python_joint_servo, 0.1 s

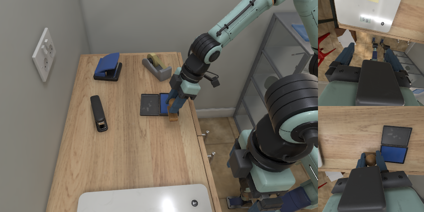R joints -14 25 -4 98 -32 33 18, 473 -130 97, 37 7 -93, 18 -98 0, 30. L joints -12 14 -4 79 -20 81 9, 394 222 246, 0 0 -100, 0 -100 0, 94. Torso joints 288. Camera 582 392 673, -8 -67 -74, -100 9 3
right.servo_j([-0.241, 0.444, -0.072, 1.718, -0.564, 0.570, 0.318])
right.gripper.move(0.030)
left.servo_j([-0.213, 0.252, -0.071, 1.382, -0.350, 1.421, 0.157])
left.gripper.move(0.094)
torso.move(0.288)

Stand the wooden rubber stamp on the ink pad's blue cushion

right.servo_j([-0.138, 0.403, -0.069, 1.725, -0.518, 0.559, 0.228])
right.gripper.move(0.000)
